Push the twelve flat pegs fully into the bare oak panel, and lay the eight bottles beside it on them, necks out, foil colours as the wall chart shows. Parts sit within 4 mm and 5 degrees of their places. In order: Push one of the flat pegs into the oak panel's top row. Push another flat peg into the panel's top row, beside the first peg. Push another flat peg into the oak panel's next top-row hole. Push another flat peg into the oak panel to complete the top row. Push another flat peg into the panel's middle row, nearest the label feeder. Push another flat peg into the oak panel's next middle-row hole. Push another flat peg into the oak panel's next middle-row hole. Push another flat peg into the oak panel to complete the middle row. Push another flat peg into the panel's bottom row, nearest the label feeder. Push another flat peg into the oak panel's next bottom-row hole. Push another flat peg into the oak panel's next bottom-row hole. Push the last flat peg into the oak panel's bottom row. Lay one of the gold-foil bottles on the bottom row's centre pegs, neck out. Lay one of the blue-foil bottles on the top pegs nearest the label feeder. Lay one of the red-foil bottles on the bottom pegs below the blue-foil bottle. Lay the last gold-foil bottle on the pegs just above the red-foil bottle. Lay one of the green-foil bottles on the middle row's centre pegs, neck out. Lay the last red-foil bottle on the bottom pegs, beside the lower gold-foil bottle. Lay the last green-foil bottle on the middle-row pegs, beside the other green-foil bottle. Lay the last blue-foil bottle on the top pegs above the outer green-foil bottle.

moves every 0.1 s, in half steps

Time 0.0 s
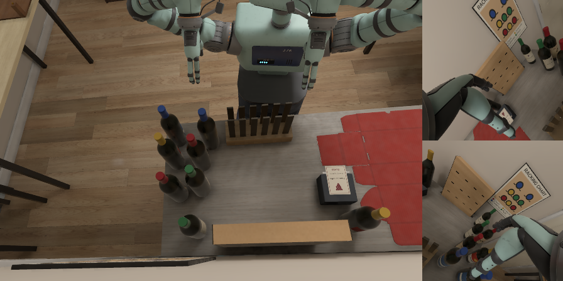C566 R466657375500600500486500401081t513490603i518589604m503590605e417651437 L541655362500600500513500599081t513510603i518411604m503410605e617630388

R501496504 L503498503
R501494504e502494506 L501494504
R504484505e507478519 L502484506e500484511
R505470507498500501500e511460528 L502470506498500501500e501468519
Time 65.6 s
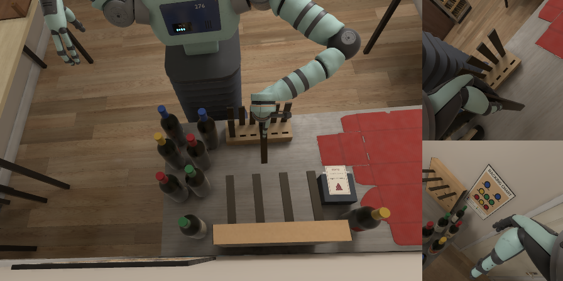C566 R400613363500600500502500400081t513490603i518589604m503590605e355590442 L517730349501581441501441419005t513469605i517451605m504451606e573664390

L531502476463500500500
L530502477463500500500
L530502479465500498500
L530502477465500498500
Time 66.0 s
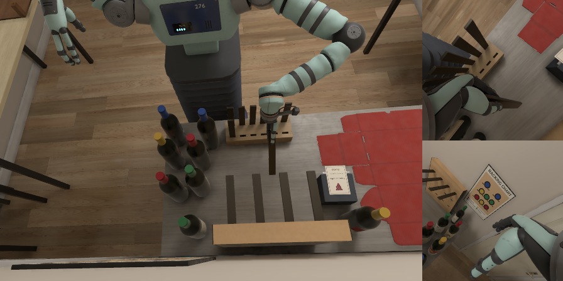C566 R401613363500600500502500400081t513490603i518589604m503590605e355590442 L524731343501562422501422438005t513469605i517451605m504451606e578666398

L527504475465502500500
L527504475463502500500
L529504475463500498500
L529506475465500498500
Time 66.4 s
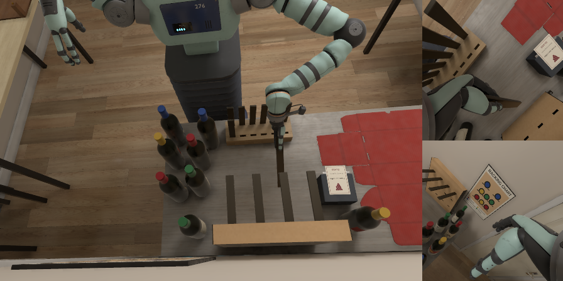C566 R401613363500600500502500400081t513490603i518589604m503590605e355590442 L530732336501539408500408461005t513469605i517451605m504451606e582670406

L527506475465500500500
L527506473463500500500
L529506473463500500500
L529506473463500500500
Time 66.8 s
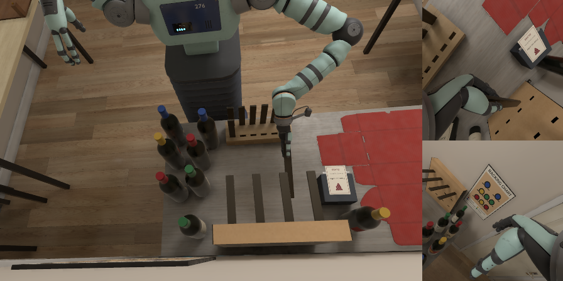C566 R401613363500600500502500400081t513490603i518589604m503590605e355590442 L536732329501513401500401487005t513469605i517451605m504451606e583675412

L528508471463500498500
L528508469463500498500
L527508467465500500500
L529508465467500499500
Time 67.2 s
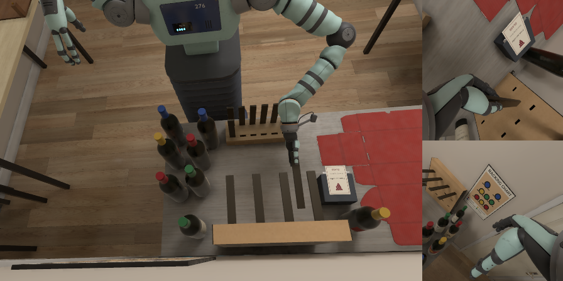C566 R401613363500600500502500400081t513490603i518589604m503590605e355590442 L543734321500486401499401514005t513469605i517451605m504451606e582684417

L528508463473500498500
L524506462482500500500
L515504466490500500500
L506500472
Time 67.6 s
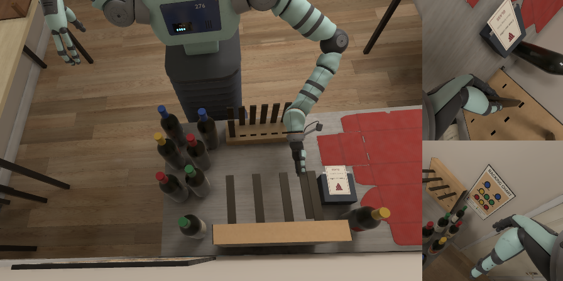C566 R401613363500600500502500400081t513490603i518589604m503590605e355590442 L547735312499475403499403525005t513469605i517451605m504451606e578690416

L500498482
L499496488
hold
L500496500
